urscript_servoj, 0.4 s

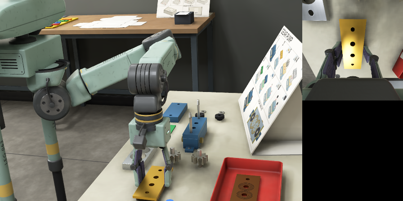R joints -29 109 81 111 69 91 6, 610 -221 887, 0 0 -100, 100 0 0, 56. Torso joints 573. Base. Camera 920 -1076 1406, -31 89 -34, 95 31 -7
servoj([-0.5055, 1.9085, 1.4196, 1.9398, 1.2034, 1.5830, 0.1044])
rq_move(137)
set_torso([0.573])
set_base([0.000, 0.000, 0.0000])

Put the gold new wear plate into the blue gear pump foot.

servoj([-0.5048, 1.9820, 1.3188, 1.8557, 1.1047, 1.6765, 0.1379])
rq_move(158)
